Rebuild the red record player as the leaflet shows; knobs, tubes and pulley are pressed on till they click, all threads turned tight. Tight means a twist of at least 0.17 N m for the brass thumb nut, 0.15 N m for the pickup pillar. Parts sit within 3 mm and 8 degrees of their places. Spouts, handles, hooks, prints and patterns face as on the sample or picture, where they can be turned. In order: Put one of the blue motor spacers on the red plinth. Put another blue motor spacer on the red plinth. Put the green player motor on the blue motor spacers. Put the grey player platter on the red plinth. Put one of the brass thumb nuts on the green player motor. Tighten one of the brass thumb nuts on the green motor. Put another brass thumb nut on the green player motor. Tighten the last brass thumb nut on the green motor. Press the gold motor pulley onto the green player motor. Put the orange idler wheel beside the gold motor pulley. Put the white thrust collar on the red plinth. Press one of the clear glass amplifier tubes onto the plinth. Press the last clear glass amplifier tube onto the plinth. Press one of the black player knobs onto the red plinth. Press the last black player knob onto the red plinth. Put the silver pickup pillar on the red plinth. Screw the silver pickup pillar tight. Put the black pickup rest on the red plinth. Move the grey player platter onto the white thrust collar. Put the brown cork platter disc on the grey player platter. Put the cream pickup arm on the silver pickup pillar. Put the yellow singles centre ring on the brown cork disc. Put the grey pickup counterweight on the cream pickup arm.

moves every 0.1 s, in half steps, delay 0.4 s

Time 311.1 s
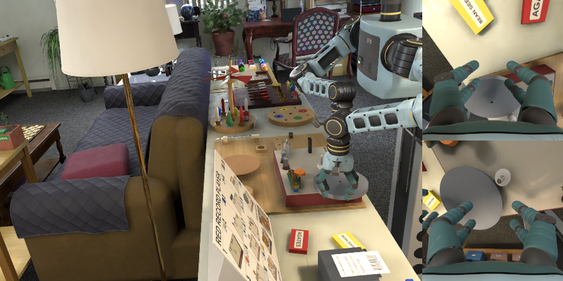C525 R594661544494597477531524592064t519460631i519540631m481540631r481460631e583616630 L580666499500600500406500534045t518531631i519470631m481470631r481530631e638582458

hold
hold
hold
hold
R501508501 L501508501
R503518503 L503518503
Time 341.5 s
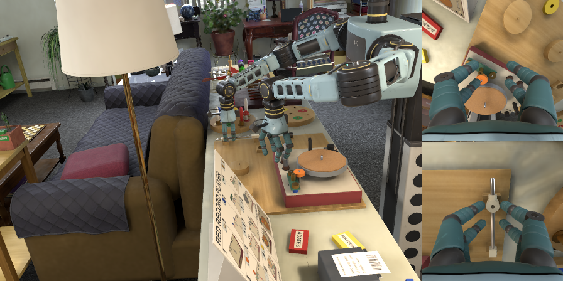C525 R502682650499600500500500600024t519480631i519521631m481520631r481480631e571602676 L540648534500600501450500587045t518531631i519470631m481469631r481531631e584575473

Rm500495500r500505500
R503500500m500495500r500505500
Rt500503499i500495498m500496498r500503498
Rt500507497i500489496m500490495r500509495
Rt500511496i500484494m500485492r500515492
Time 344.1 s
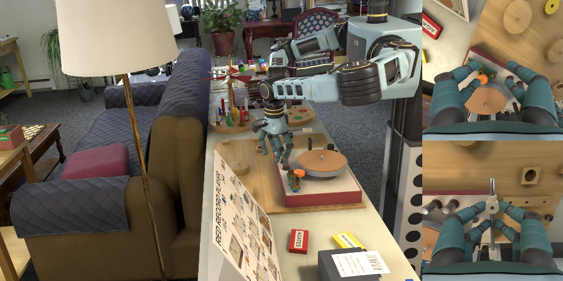C525 R551657597498600500501500600016t519484630i519516631m481509631r481490630e569599673 L540648534500600501450500587045t518531631i519470631m481469631r481531631e584575473

R511502491
hold
hold
hold
hold
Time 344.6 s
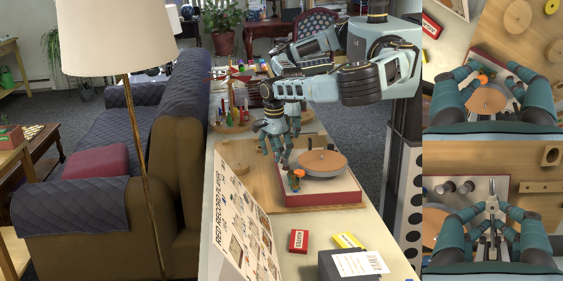C525 R561656587498600500501500600016t519484630i519516631m481509631r481490630e566601663 L540648534500600501450499587045t518531631i519470631m481469631r481531631e584575473

hold
R501498504
hold
hold
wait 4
Ri500484493r500515493
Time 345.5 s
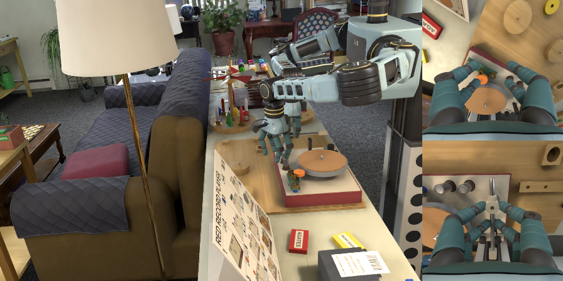C525 R561656587498600500501500600016t519484630i519516631m481509631r481490630e566601663 L540648534500600501450499587045t518531631i519470631m481469631r481531631e584575473

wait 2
R503502503
R503504503
R504508504
R506508506
R506510506
R504512504
R503512503
R501514501
R501514501
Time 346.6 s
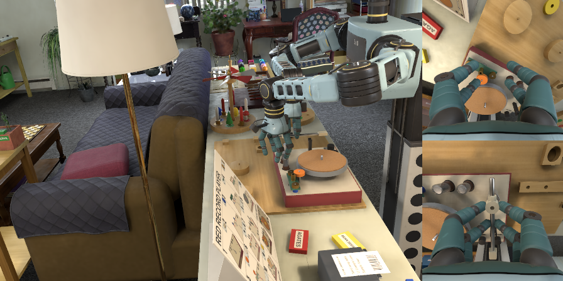C525 R561657587498600500501500600016t519484630i519516630m481509631r481490630e566602664 L540648534500600501450499587045t518531631i519470631m481469631r481531631e584575473

R501514501
R501512501
R501512501
R501514501
R501514501
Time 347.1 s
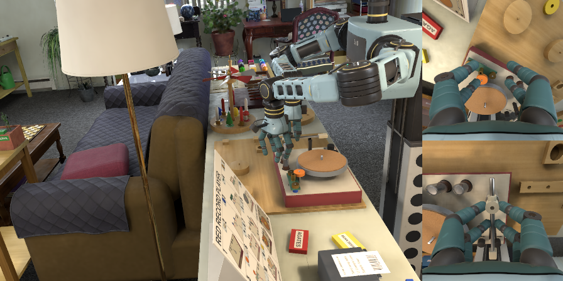C525 R562660588498600500501500600016t519484630i519516630m481509631r481490630e566603664 L540648534500600501450499587045t518531631i519470631m481469631r481531631e584575473

R501512501
Rm500486493r500514494
hold
R501498501
hold
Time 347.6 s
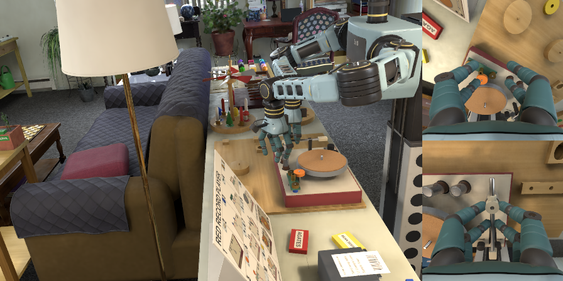C525 R561662588498600500501500600016t519484630i519516630m481509631r481490630e567604664 L540648534500600501450499587045t518531631i519470631m481469631r481531631e584575473

hold
hold
hold
hold
Rt500507498i500490497m500492497r500509497
Rt500501500i500498500m500499500r500502500
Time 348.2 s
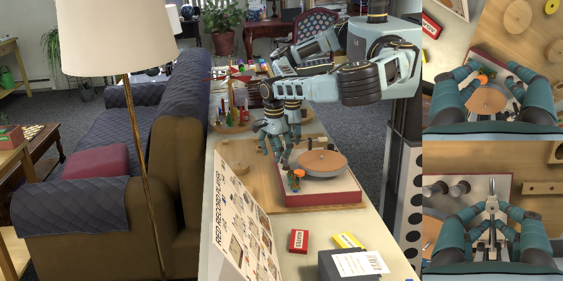C525 R561663588498600500501500600016t519484630i519516630m481509630r481490631e567604664 L540648534500600501450499587045t518531631i519470631m481469631r481531631e584575473

Rt500498500i500502500m500502500r500498500
Rt500496500i500503500m500504500r500496500
Rt500494500i500506500m500509500r500490500
Rt500494500i500506500m500511500r500490500
R504500501t500499500i500503500m500508500
Rt500501500
Rr500499500 L497500503500496500500t500499500i500501500m500501500r500499500
Rm500501500 L486508509503484497500
R501492501 L468518516504466493500
